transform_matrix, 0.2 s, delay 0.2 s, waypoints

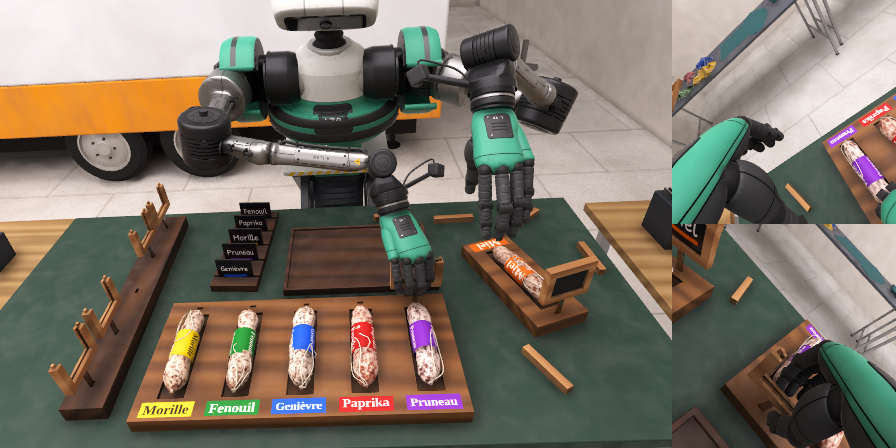R 499 142 900, 0 3 -100, 95 32 1, 24, tips 14 27 124, 21 66 125, 4 67 126, -13 67 122, -28 69 110. L 580 215 1110, 0 0 -100, -100 1 0, 96, tips 15 12 123, 21 -106 124, 4 -106 125, -13 -107 122, -28 -104 102. Base. Camera 1141 22 1485, -82 -2 -57, 1 100 -5
right matrix: -0.319 0.948 0.000 0.499 0.947 0.319 0.035 0.142 0.033 0.011 -0.999 0.900; gripper: 0.024; thumb: 0.014 0.027 0.124; index: 0.021 0.066 0.125; middle: 0.004 0.067 0.126; ring: -0.013 0.067 0.122; little: -0.028 0.069 0.110
left matrix: -0.009 -1.000 0.003 0.580 -1.000 0.009 -0.003 0.215 0.003 -0.003 -1.000 1.110; gripper: 0.096; thumb: 0.015 0.012 0.123; index: 0.021 -0.106 0.124; middle: 0.004 -0.106 0.125; ring: -0.013 -0.107 0.122; little: -0.028 -0.104 0.102
base: 0.000 0.000 0.000

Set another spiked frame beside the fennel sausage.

right matrix: -0.323 0.946 0.001 0.498 0.946 0.323 0.033 0.139 0.031 0.012 -0.999 0.974; gripper: 0.031; thumb: 0.015 0.023 0.124; index: 0.021 0.070 0.125; middle: 0.004 0.071 0.126; ring: -0.013 0.071 0.122; little: -0.027 0.073 0.110
left matrix: 0.001 -1.000 -0.001 0.580 -1.000 -0.001 0.000 0.215 0.000 0.001 -1.000 1.110
